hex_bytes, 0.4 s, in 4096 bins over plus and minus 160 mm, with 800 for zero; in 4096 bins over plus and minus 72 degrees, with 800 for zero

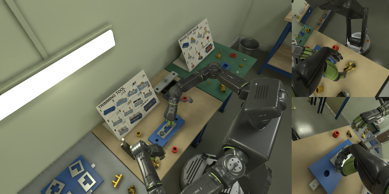R 113 1083 603, 1 100 0, -35 0 -94, 21, tips 15 28 124, 24 64 125, 6 64 125, -10 40 60, -21 40 54. L -6 1052 343, -13 99 -5, -92 -14 -38, 43, tips 15 -18 124, 24 -75 125, 6 -76 125, -10 -40 66, -21 -39 59. Base. Camera 1143, -5 79 60, 100 6 0

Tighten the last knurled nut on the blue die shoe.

7F07F9804807806B4BEEF7F37DD80C80A82080880481180980280D7E37F280C7D88008008008008008008E1800800800800800800800800800800800800800800800800800800
